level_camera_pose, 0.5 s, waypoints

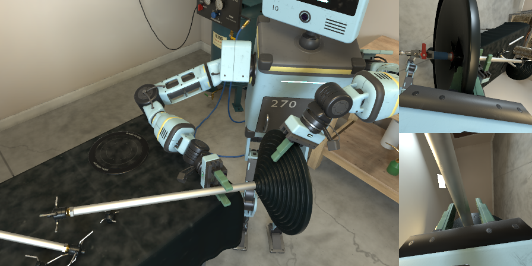R 83 746 556, 42 -12 -90, -4 99 -15, 48. L 226 657 617, -53 83 -16, -81 -55 -20, 15. Camera 959, 1 68 74, 100 -1 0
R521686389542488410496599485048 L557664404447583484419445480015

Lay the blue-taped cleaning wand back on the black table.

R521686389542488410496599485010 L557663404443581483422441481000
